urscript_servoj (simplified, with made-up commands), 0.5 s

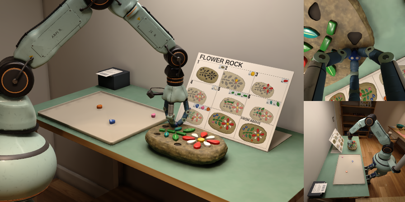R joints 32 35 94 6 43 -57, 434 -287 76, 0 0 -100, 94 34 0, 17, tips 0 -15 147, 14 8 147, -15 9 146. Torso joints 260. Base. Camera -817 -1281 753, 70 62 -35, 66 -75 0
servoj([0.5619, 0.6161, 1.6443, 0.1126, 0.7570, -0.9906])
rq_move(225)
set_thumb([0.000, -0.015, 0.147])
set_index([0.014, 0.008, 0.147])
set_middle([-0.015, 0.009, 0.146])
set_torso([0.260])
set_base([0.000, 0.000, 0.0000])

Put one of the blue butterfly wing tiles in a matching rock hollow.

servoj([0.5620, 0.6143, 1.6441, 0.1123, 0.7590, -0.9904])
rq_move(206)
set_thumb([0.000, -0.021, 0.147])
set_index([0.018, 0.010, 0.147])
set_middle([-0.019, 0.011, 0.146])
